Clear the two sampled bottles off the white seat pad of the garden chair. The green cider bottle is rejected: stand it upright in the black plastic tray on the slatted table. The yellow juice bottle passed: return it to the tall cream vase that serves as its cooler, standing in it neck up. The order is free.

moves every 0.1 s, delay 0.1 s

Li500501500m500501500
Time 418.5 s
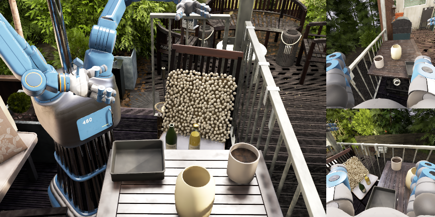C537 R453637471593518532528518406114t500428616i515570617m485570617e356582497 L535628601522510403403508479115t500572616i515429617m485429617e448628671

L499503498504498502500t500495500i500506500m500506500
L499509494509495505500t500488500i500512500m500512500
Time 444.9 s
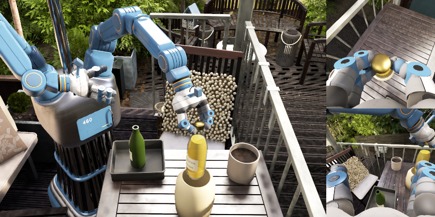C537 R453637471593518532528518406114t500428616i515570617m485570617e356582497 L527654435536571440414500449020t500525615i515482617m484482617e468609534

L500513500
L499517501499500500500
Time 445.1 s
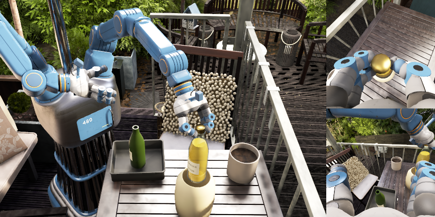C537 R453637471593518532528518406114t500428616i515570617m485570617e356582497 L528657434536571440414500449020t500525615i515482617m484482617e469610533

L499523501
L499528500
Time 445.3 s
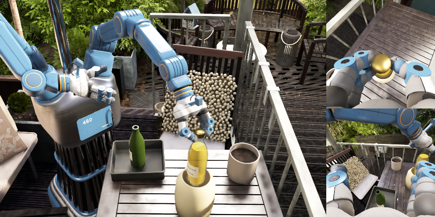C537 R453637471593518532528518406114t500428616i515570617m485570617e356582497 L528662434536571439414500449020t500525615i515482617m484482617e469611533

L499532500
L499533500501500500500
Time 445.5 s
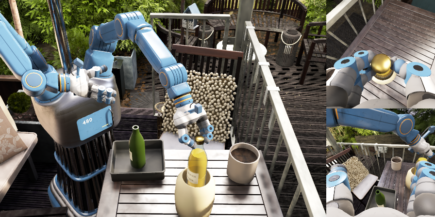C537 R453637471593518532528518406114t500428616i515570617m485570617e356582497 L528669434536571439414500449020t500525615i515482617m484482617e470613532

L499533500
L499533500
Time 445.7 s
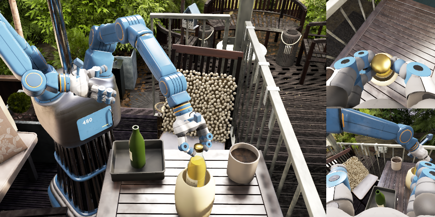C537 R453637471593518532528518406114t500428616i515570617m485570617e356582497 L528677433536572440414500449020t500525615i515482617m484482617e470616531

L499533499500500499500m504512493
L499532499
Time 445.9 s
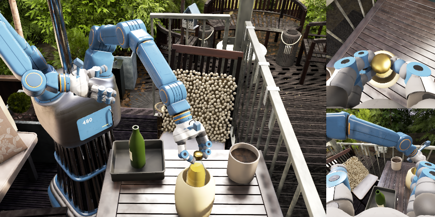C537 R453637471593518532528518406114t500428616i515570617m485570617e356582497 L528686433536572440414500449020t500525615i515482617m484482617e471620529

L499528500501500500500
L499522500
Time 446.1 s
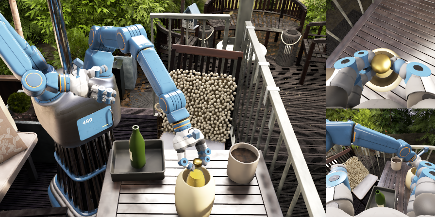C537 R453637471593518532528518406114t500428616i515570617m485570617e356582497 L528693433536572441414501449020t500525615i515482617m485482617e471624527

L499516500
L499510501
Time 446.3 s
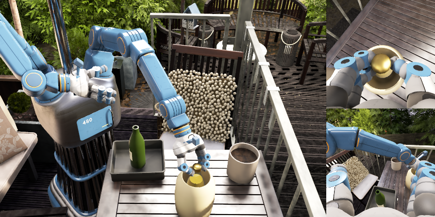C537 R453637471593518532528518406114t500428616i515570617m485570617e356582497 L528699432536572441414501449020t500525615i515482617m485482617e472627526

L499506501
L499504501
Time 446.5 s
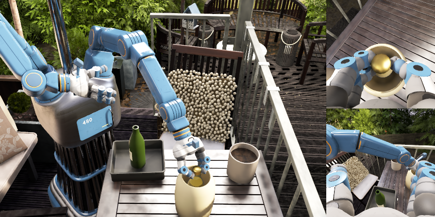C537 R453637471593518532528518406114t500428616i515570617m485570617e356582497 L528701432536572441414501449020t500525615i515482617m485482617e472629525

L499502501
L499500501
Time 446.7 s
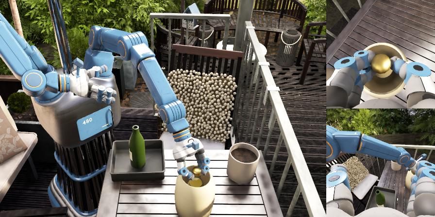C537 R453637471593518532528518406114t500428616i515570617m485570617e356582497 L528703432536572441414501449020t500525615i515482617m485482617e472630525

hold
hold
L499500501t500492496i500507496m502506497
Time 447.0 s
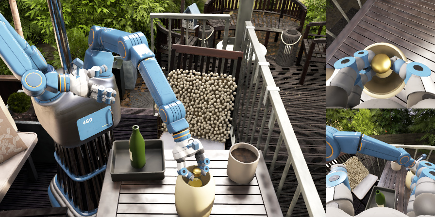C537 R453637471593518532528518406114t500428616i515570617m485570617e356582497 L528703432536572441414501449020t500525615i516482617m485482617e472631525

Lt500501500i500501500m500501500
Li500499500m500499500
Lt500501500i500498500m500498500
Lt500501500i500498500m500498500
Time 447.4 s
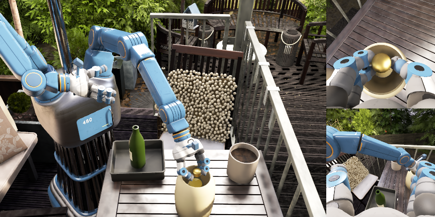C537 R453637471593518532528518406114t500428616i515570617m485570617e356582497 L528702432536572441414501449024t500527616i516481618m485481618e472631525

Lt500502500i499498500m500497500
Lt500508500i499488499m500489500
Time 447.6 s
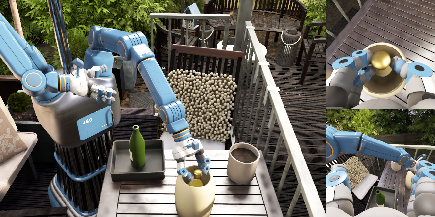C537 R453637471593518532528518406114t500428616i515570617m485570617e356582497 L528703432536572441414501449025t500527616i516479618m485480618e472631525

Lt500514500i499484498m500484500
Lt500518500i499478498m500481500
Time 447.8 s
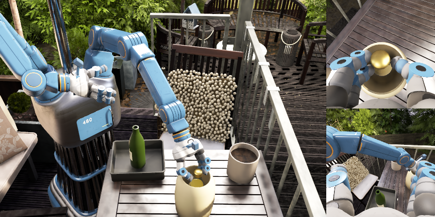C537 R453637471593518532528518406114t500428616i515570617m485570617e356582497 L528703432536572441414501449034t500531616i516474618m485475617e472631525

Li500484500m500484500
Lt500507500
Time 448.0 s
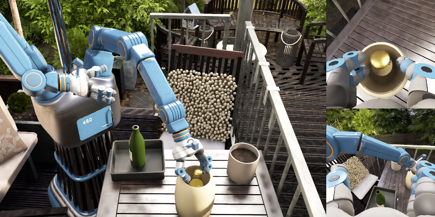C537 R453637471593518532528518406114t500428616i515570617m485570617e356582497 L528703432536572441414501449055t500541616i515463617m485465618e472631525

Lt500502500i500496501m500493500
Lm500495499
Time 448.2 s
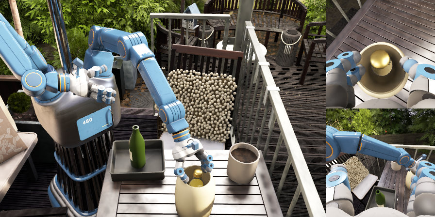C537 R453637471593518532528518406114t500428616i515570617m485570617e356582497 L527703432536572441414501449065t500546616i515457617m485459618e472631525

Lm499495500
hold
Lm499496500
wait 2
L501496501m498496500
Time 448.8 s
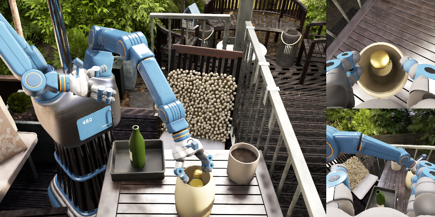C537 R453637471593518532528518406114t500428616i515570617m485570617e356582497 L527703432536572441414501449066t500546616i515456618m486457617e472631525

L500490501
L499481502
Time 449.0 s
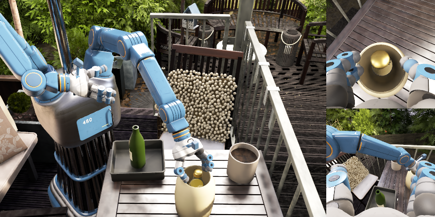C537 R453637471593518532528518406114t500428616i515570617m485570617e356582497 L528702432536572441414501449067t500546616i515456618m485456617e472630525

L496474505m500501500
L493468510
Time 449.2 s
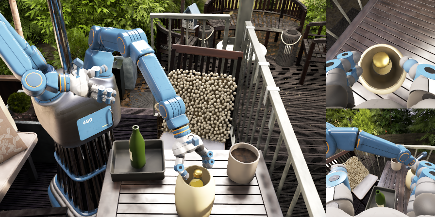C537 R453637471593518532528518406114t500428616i515570617m485570617e356582497 L527697433536572441414501449068t500546616i515456618m484454617e471628526

L489463517
L486463522
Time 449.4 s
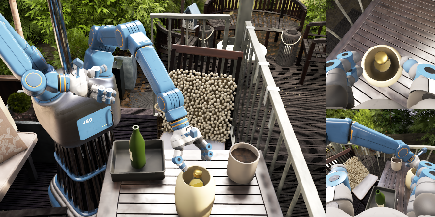C537 R453637471593518532529518406114t500428616i515570617m485570617e356582497 L526690436536572441414501449067t500546616i515456618m484455617e470621528

L484468524
L486476521
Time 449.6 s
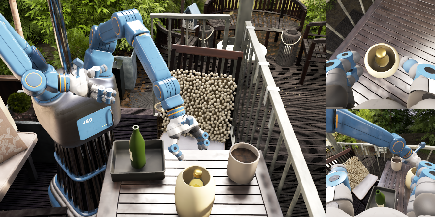C537 R453637471593518532529518406114t500428616i515570617m485570617e356582497 L522682441536572441414501449067t500546616i515456618m484455617e467611532

L490484516
L495492510
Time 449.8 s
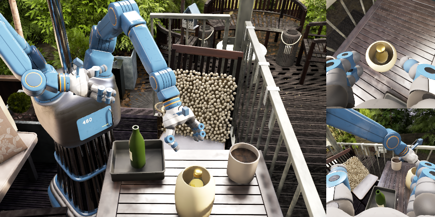C537 R453637471593518532529518406114t500428616i515570617m485570617e356582497 L519677445536572441414501449067t500546616i515456618m484456617e465604536

L498497504
hold
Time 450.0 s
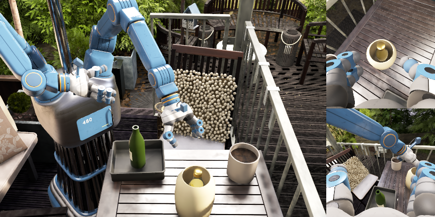C537 R453637471593518532529518406114t500428616i515570617m485570617e356582497 L519676447536572441414501449067t500546616i515456618m484456617e464601538

hold
hold
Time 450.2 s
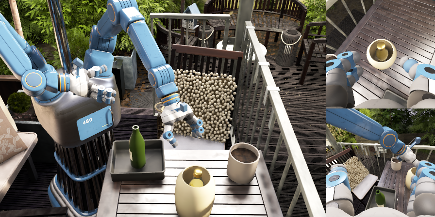C537 R453637471593518532528518406114t500428616i515570617m485570617e356582497 L519676447536572441414501449067t500546616i515456618m484456617e464601538

L499499500
hold
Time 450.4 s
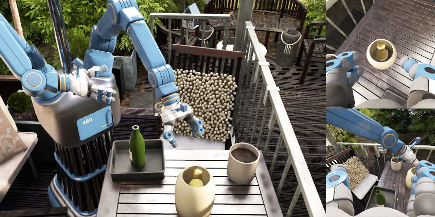C537 R453637471593518532528518406114t500428616i515570617m485570617e356582497 L519676447536572441414501449067t500546616i515456618m484456617e464601538

hold
hold
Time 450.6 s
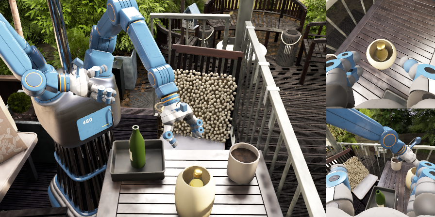C537 R453637471593518532528518406114t500428616i515570617m485570617e356582497 L518676447536572441414501449067t500546616i515456618m484456617e463601538

hold
hold
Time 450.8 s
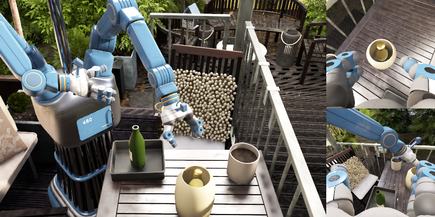C537 R453637471593518532528518406114t500428616i515570617m485570617e356582497 L518676447536572441414501449067t500546616i515456618m484456617e463601538

done
